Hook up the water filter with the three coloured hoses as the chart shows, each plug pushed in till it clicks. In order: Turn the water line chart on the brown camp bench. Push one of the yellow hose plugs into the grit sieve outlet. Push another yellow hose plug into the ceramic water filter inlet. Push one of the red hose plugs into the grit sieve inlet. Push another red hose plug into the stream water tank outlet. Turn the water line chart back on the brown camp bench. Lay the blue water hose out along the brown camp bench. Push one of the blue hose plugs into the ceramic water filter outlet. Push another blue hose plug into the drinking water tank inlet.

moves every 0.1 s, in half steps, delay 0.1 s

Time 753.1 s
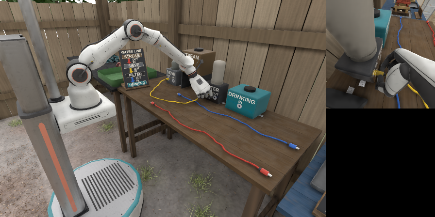C529 R575641546525586544553526419001t524551653i527583656m509564589r486562579l469560572e458523503

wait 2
Rt501513494i501487493
R496496499t499500500i500499500
Rt500499500i500501500
R496494499t501499500i501501500
R497492497t500498499i500501499
R496488494t500498499i500501499
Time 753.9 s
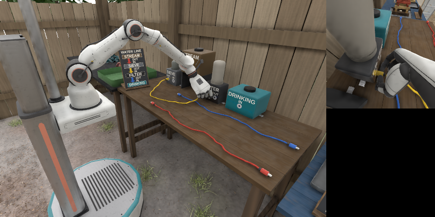C529 R574640546525586544553526419005t524549654i527586657m509564589r486562579l469560572e457523503

R494478489t500492500i499508499m500498506r500498505l501498505
R490466481i498508500m500497510l500498504
R487452473t501495501i498505500m500498511r500497509l501497508
R478442468500498500500i499501501m500500509r500499506l500499505
R462444466498488499500m500501506r500500505l500500504
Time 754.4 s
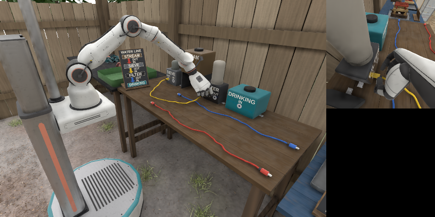C529 R572631541525586544553526420015t524541654i525593656m509561600r486558587l469556579e453514499

R448456467497476497500r500500503l501500502
R439476474498468495500m500500502r500500503l501500502
R434494483498464495500l501500502
R432506489497464497500r500499502l500500502
R429508490497464497500
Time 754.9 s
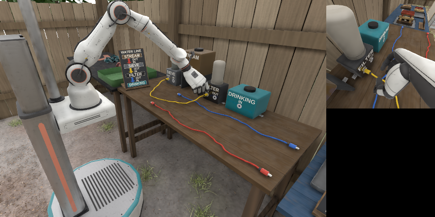C529 R557624535517586548573521435016t524540654i525594657m509562605r486558592l470556583e441500490

R426510491500464496500r500499501l501499501
R424510490501464496500
R421510487501464496500
R420510486500464496500
R419512488500464496500
